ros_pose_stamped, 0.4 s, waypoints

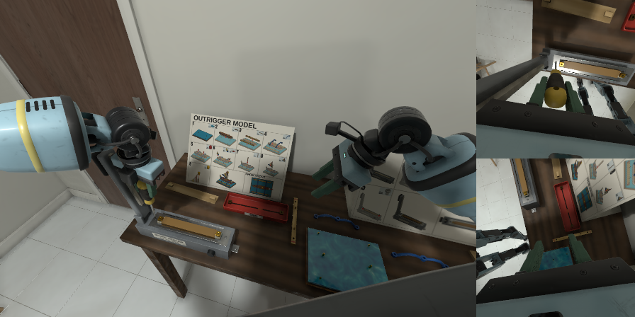R 391 -276 271, 22 41 -88, 88 -47 1, 50. L 493 175 226, 7 14 -99, -50 -85 -15, 33. Base. Head -10 41. Camera 107 -15 642, 74 -14 -66, -18 -98 0
right_pose: {position: {x: 0.3908, y: -0.2756, z: 0.2711}, orientation: {x: -0.831, y: -0.502, z: -0.207, w: 0.121}}
right_gripper: {position: 0.0502}
left_pose: {position: {x: 0.4934, y: 0.1752, z: 0.2260}, orientation: {x: -0.962, y: 0.261, z: -0.015, w: 0.075}}
left_gripper: {position: 0.0326}
base: {forward: 0.0000, left: 0.0000, turn_left: 0.000}
head: {pan: -0.182, tilt: 0.715}

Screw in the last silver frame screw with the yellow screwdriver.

right_pose: {position: {x: 0.3909, y: -0.2753, z: 0.2710}, orientation: {x: -0.831, y: -0.502, z: -0.207, w: 0.121}}
right_gripper: {position: 0.0602}
left_pose: {position: {x: 0.4959, y: 0.1775, z: 0.2241}, orientation: {x: -0.750, y: 0.657, z: 0.019, w: 0.075}}
left_gripper: {position: 0.0000}
base: {forward: -0.0001, left: 0.0001, turn_left: 0.000}
head: {pan: -0.183, tilt: 0.714}
